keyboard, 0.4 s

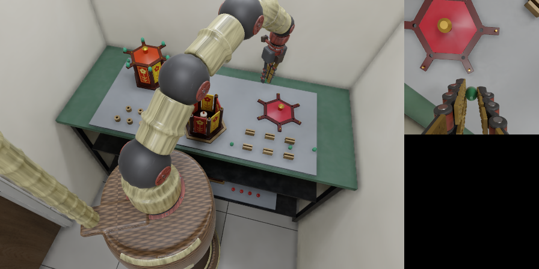R 316 859 865, -1 100 -1, -88 -1 -48, 15. Base. Camera 1039, 1 84 54, 100 -2 0

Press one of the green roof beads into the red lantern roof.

> d76 f41 w29 x15
